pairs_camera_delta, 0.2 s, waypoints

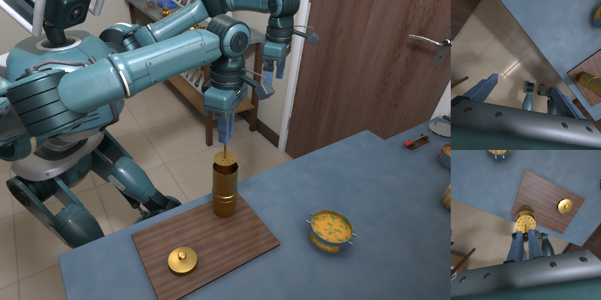R 1 -33 664, -2 79 62, -42 56 -72, 11. L 136 -191 878, -2 78 62, -41 56 -72, 110. Base. Camera 1397, 2 -78 -62

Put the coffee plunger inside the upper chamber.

R: position x=+1 y=+8 z=+5 grip=-11
